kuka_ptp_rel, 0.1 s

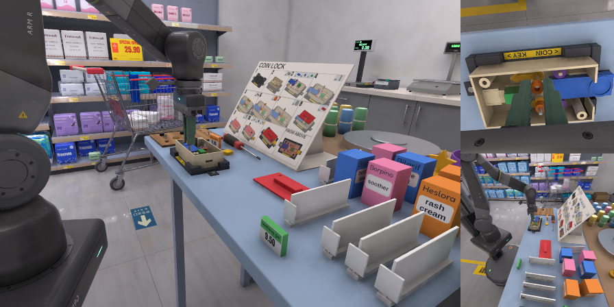R joints -48 21 101 0 59 28, 366 246 65, 0 0 -100, -35 94 0, 12. Torso joints 378. Base. Camera 370 -440 266, 14 93 -33, 99 -14 3

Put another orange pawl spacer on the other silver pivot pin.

PTP_REL {A1 0.00, A2 0.15, A3 0.04, A4 0.00, A5 -0.19, A6 0.00}
GRIP(0.0)
